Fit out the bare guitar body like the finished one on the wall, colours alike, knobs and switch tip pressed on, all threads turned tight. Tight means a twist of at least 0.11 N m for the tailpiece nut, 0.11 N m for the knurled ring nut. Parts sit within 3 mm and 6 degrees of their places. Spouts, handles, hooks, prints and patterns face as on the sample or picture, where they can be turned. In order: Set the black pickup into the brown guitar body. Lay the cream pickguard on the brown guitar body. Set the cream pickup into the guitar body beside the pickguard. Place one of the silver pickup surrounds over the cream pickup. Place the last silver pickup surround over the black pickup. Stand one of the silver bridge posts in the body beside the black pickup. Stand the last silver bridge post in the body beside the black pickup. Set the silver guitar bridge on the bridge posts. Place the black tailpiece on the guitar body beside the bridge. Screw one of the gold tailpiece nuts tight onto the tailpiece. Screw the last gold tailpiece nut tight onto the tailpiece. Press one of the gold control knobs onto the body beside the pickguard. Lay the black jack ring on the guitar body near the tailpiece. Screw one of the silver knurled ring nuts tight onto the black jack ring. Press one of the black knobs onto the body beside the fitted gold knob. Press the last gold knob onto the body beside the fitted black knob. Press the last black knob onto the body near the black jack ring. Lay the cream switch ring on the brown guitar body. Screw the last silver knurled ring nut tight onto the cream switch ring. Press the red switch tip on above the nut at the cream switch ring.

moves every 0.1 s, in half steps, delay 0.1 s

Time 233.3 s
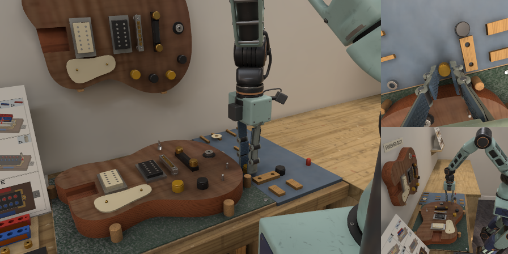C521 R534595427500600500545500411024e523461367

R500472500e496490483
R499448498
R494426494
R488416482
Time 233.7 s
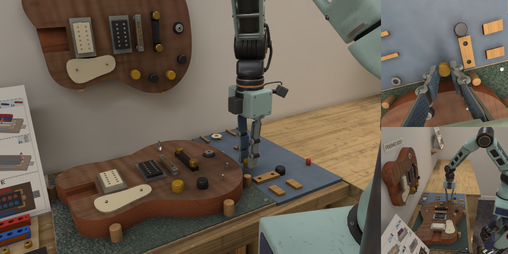C521 R534589427500600500545500410024e523459363

R479422466
R465452444
R451480427
R445498419
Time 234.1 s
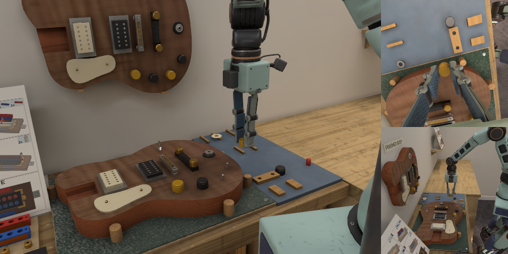C521 R529573419500600501544501410024e528450349

R448502424
R455508434
R465514449
R480518470
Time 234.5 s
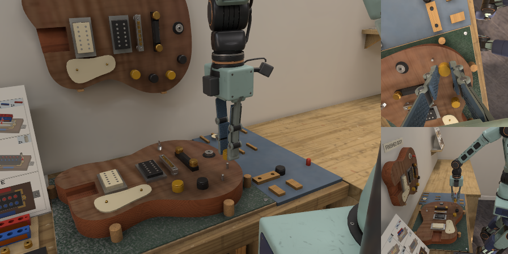C521 R518574403501600501544500410024e530445338

R493518490
R499518498
R500514500
R500508500
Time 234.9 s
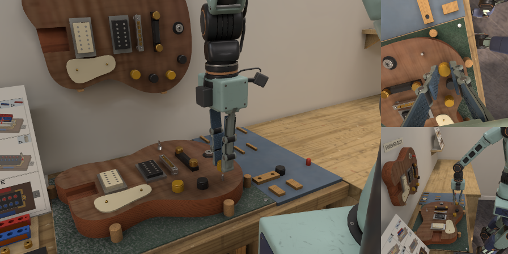C521 R515578399500600500544500410024e528446337

hold
hold
hold
R500502500
R500506500
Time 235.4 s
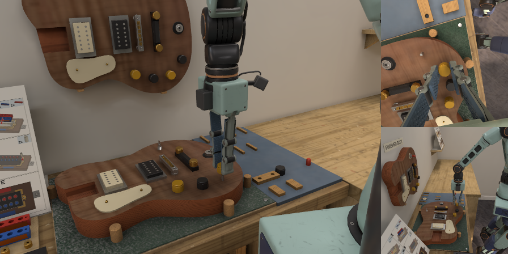C521 R515579399500600500545500410024e527446338

R500508500
R500508500
R500508500
R500508500
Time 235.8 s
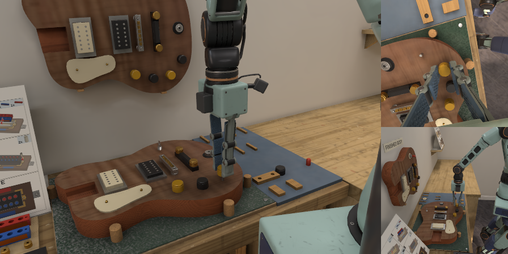C521 R515580399500600500545500410024e526447339

R500514500
R500520500
R500522500
R500520500
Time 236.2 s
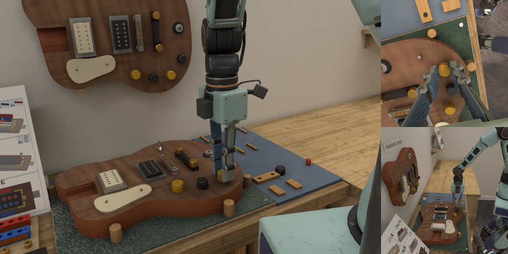C521 R515584399500600500544500410024e525448340

R500520500
R500524500
R500522500
hold
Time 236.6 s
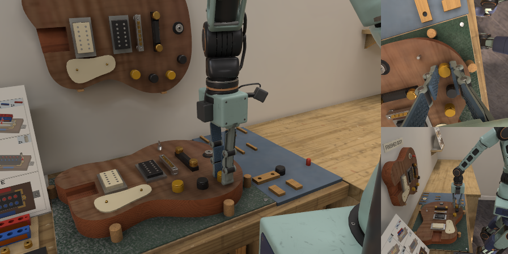C521 R515585399500600500545500410024e524449342

hold
hold
R500510500
R500506500
R500502500
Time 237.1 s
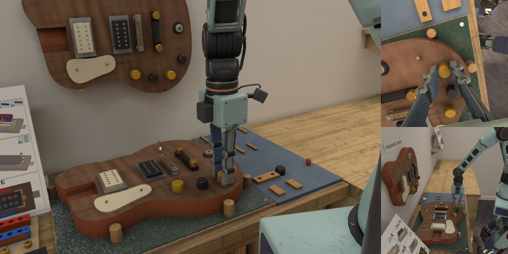C521 R515585399500600500545500410024e524449342

R500498500
hold
hold
R500498500500500500511
hold
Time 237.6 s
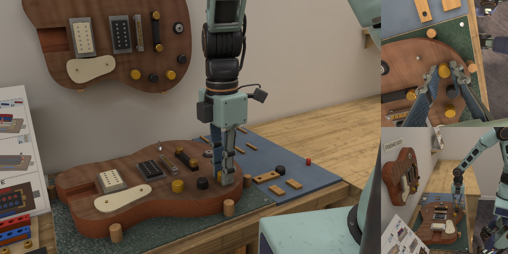C521 R515585399500600500545500410024e524449342

hold
hold
R500492500
R500478500
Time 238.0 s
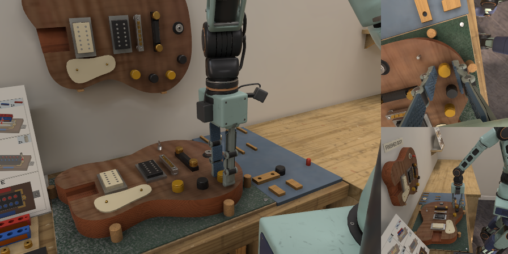C521 R515585399500600500545500411035e524449341

R509460506e518488480
R526446516
R550454531500500500497
R575478546499500498497
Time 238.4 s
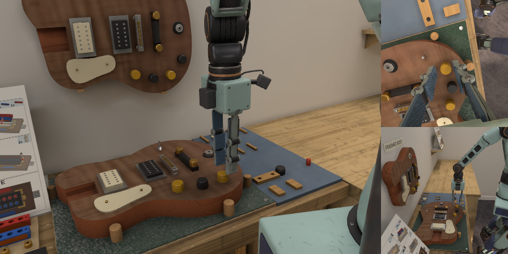C521 R518576401500600500545500411035e529446338

R587496554
R593502558
R591506556
R590518555
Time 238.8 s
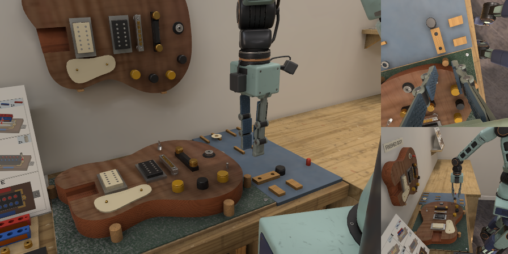C521 R536574412500600499545499411032e533446345

R576538548
R556560537
R536566521
R514550510
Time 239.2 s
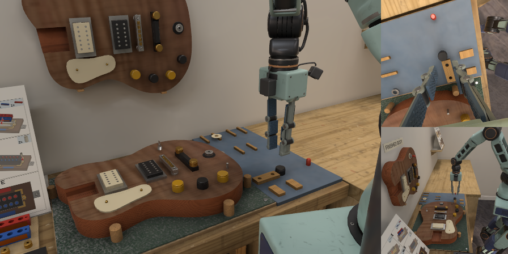C521 R552582422500600499545499411032e533452361

R504530502
hold
hold
hold
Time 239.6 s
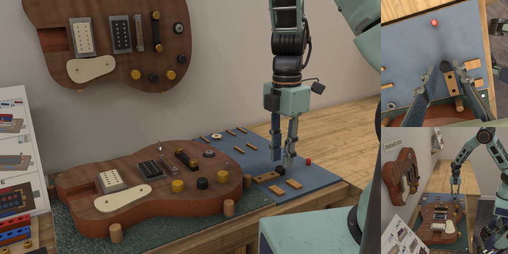C521 R555589423501600499545499411032e533456366

R500514500e493508507
R500526500e491514516
R500526500e494512516
R500520500
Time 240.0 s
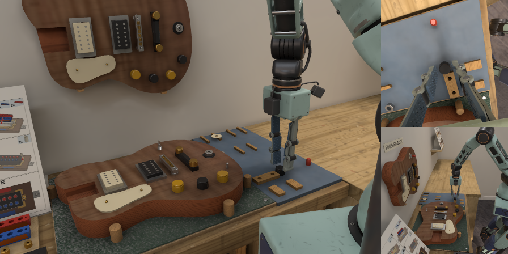C521 R554592423501600500545499411032e532457368

R500512500
R500504500
hold
R500500500500500500483
R500500500
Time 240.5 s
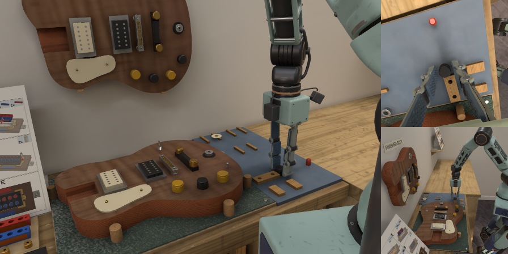C521 R554595423501600500545499411032e532459370

hold
hold
hold
hold
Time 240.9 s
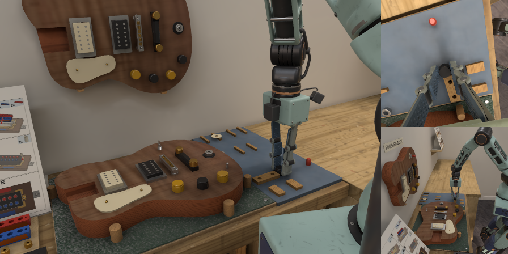C521 R554595423501600500545499411024e531459370

hold
hold
R500488500
R498470501
R497444499
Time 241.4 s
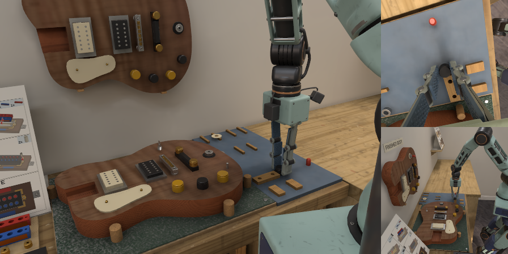C521 R554594423501600500545499411024e532458369

R493424497
R476418492
R454424485
R429452478
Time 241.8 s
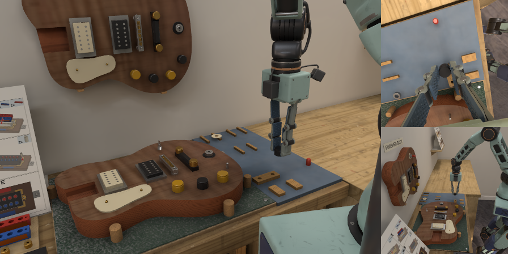C521 R552579423500600500545500411024e533451359

R413482472
R403500471
R405502470
R418506476e472506476
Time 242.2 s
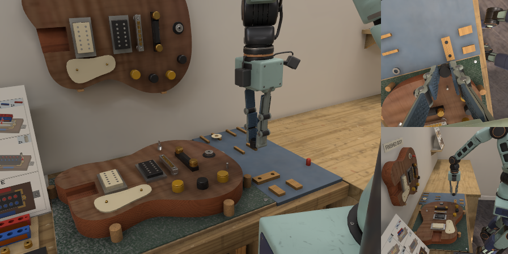C521 R534573417501600500545499410024e530448348

R436512481e473510485
R463518489
R485520496
R497518499
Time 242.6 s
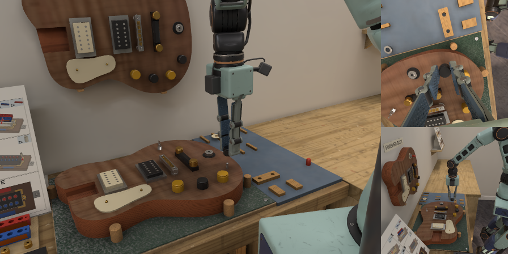C521 R520575413501600500545499411024e524450345

R500514500
R500508500
hold
hold
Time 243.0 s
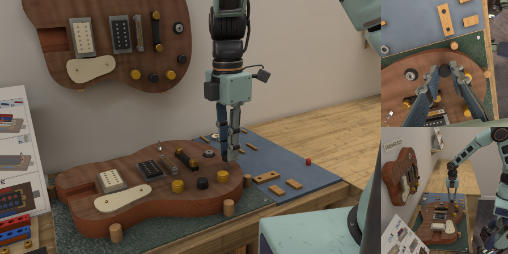C521 R520578413501600500545499410024e523451346

R502504499
R502506499
R500508500
R500508500
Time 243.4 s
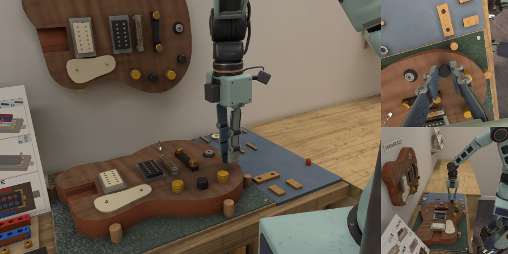C521 R520579413501600500545499410024e523451347

R501508502
R500508500
R500514500
R500524500
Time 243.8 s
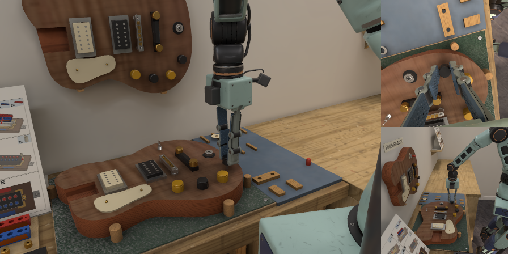C521 R520581413501600500545500411024e523452348

R500524500
R500520500
R500520500
R501524502
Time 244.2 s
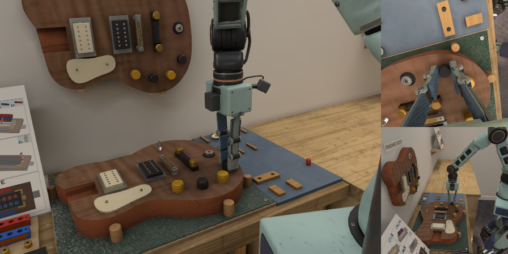C521 R520584413500600500545500411024e521453350

hold
hold
R500516500
hold
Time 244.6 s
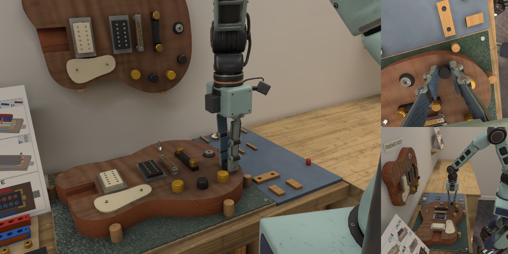C521 R520585413500600500545500411023e521454350

hold
R500510500
R500504500
R500500500
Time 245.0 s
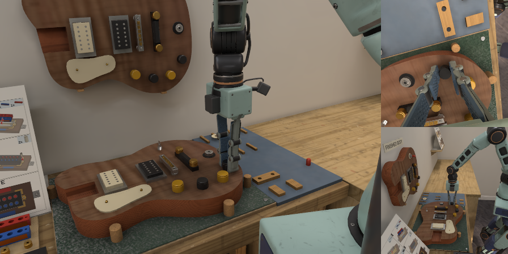C521 R520585413500600500545500411023e521454350

R500498500
R500496500
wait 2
R500496500500500500512
hold
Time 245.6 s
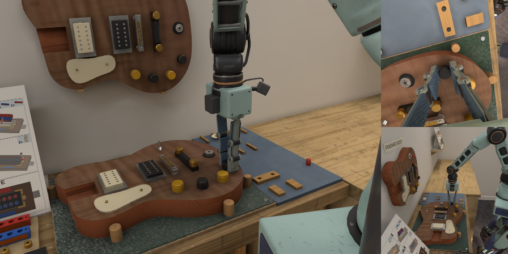C521 R520585413501600500545499411023e521454350

hold
hold
R500494500
R500480500
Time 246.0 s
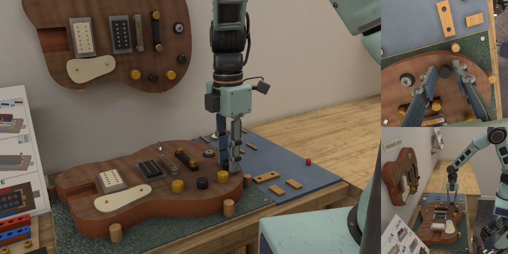C521 R520585413501600500545499411035e521453350

R501464504500490500507
R501450516500472500500
R499456542500454500500
R498474576500442500500
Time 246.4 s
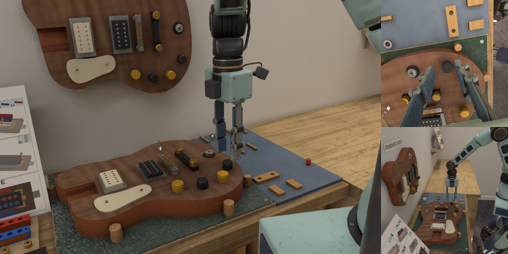C521 R520576415500600500557500418042e525450347

R499492598499436498500
R499500605500432500500
R499500605501430502500e498542576
R499500602501430502500
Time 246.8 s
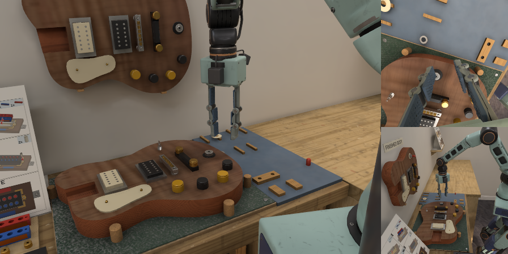C521 R520574436501600499589499455042e525456360

R497502606500428500500
R500502607502432499500
R501506601503434501500
R499512598502432503500
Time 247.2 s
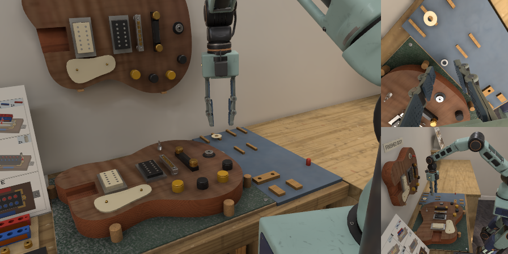C521 R520574459502600499600498506042e527468377

R500518585501438502500
R499522563503446501500
R498526547503450501500
R497528538501452502500
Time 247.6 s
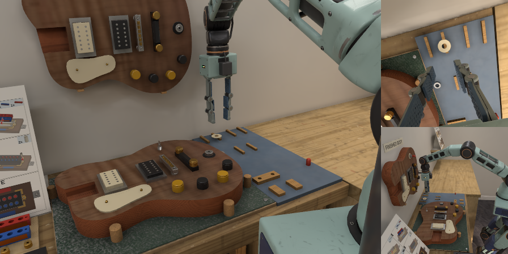C521 R520578476501600499587499549042e532482392

R499534530501452502500
R497540521503450501500
R497540514503458501500
R496534508501472502500
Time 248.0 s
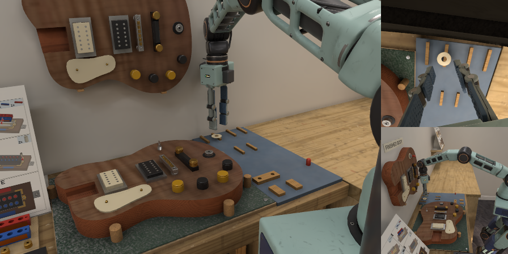C521 R519586482501600500563500578042e535492398

R498522504500484500500
R499508503
hold
hold
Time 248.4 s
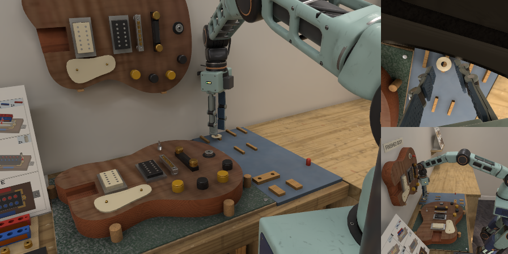C521 R519590482501600500555500584042e535495400

hold
R502510499
R502520499
R500522500
R500518500
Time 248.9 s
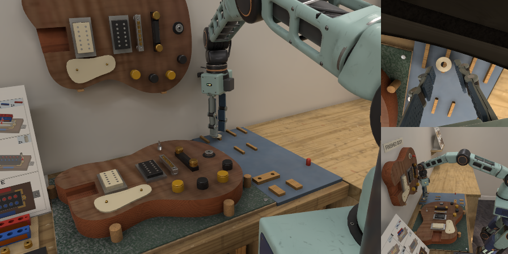C521 R519592482501600499555500584042e535496400

hold
R500502500
hold
R500500500500500500487
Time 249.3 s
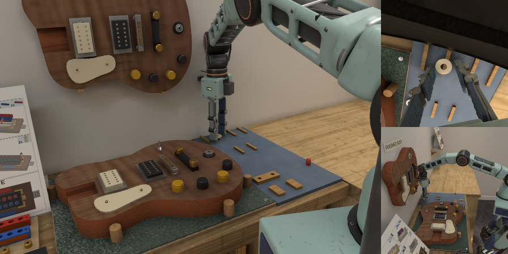C521 R519595482501600500555500584042e535497401

hold
hold
hold
hold
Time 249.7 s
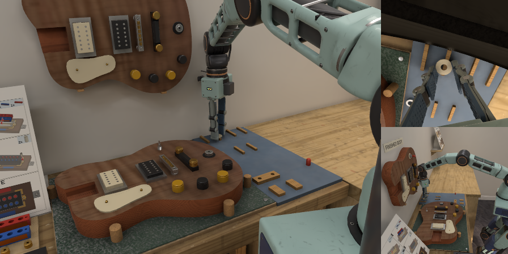C521 R519595482501600500555500584031e535497401

hold
R500486500
R500470500
R504460495e497476488
R508456490
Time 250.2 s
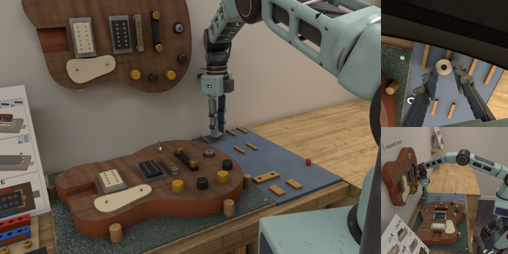C521 R519592482501600500555500584031e535495400

R509454484
R507450478
R495444460
R481442440
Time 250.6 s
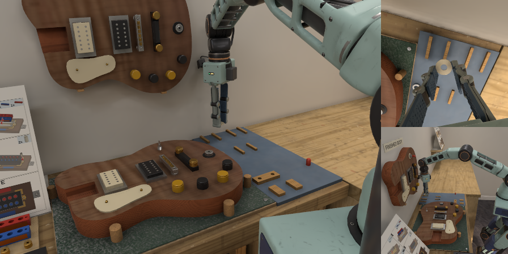C521 R521582479501600500555500584031e535487396

R464462423
R449488414
R432500418
R419500427
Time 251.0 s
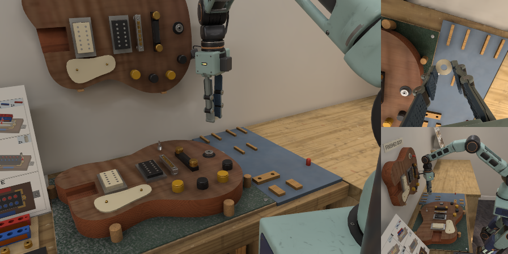C521 R514574463500600500555499584031e532471384

R414500437
R415502449e460496469
R430500461
R445502469
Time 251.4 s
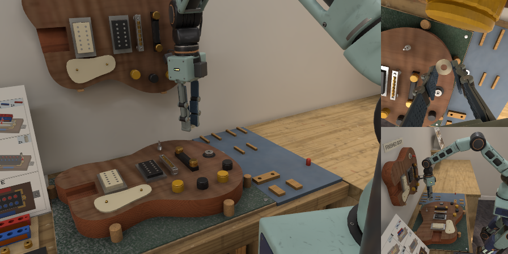C521 R496573450501600500555499584031e524467375

R455502477
R455504480
R454504485
R457506493
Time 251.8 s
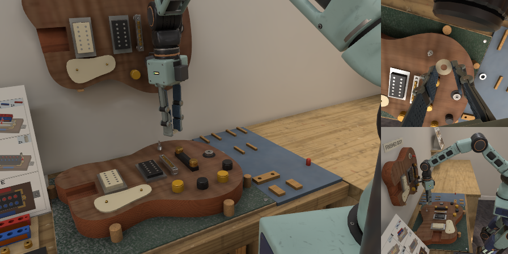C521 R485574444501600500555500584031e519468372

R468514495
R481520496
R491512497
R497504499
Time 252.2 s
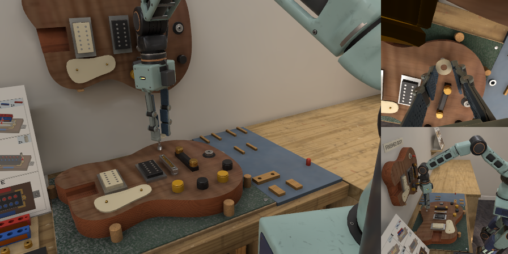C521 R477577442501600500555500584031e516471372

hold
hold
hold
R501512502
R500526500
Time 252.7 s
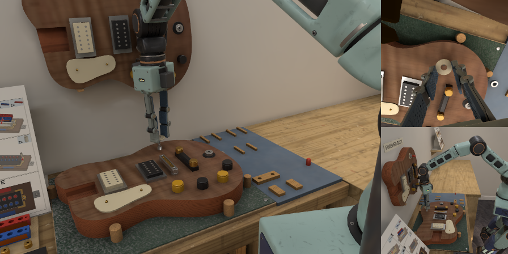C521 R477577442501600500555500584031e516471372

R498526501
R500516500
R500510500
R500508500
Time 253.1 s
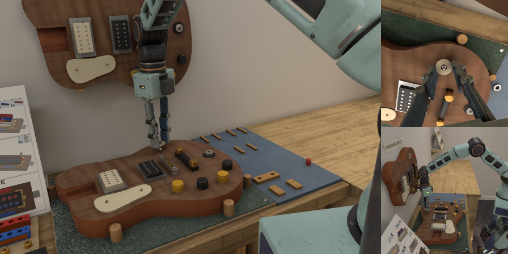C521 R477582443501600500555500584031e515473374

R500508500
R500510500
R500510500
R500510500
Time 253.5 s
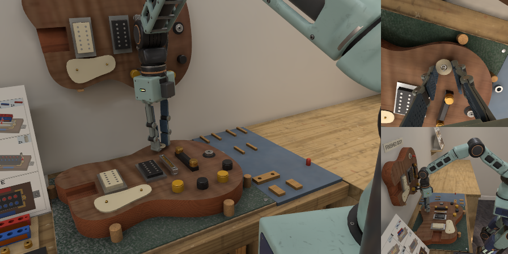C521 R477584443501600500555500584031e514474374

hold
R500502500
hold
hold
R500500500500500500513
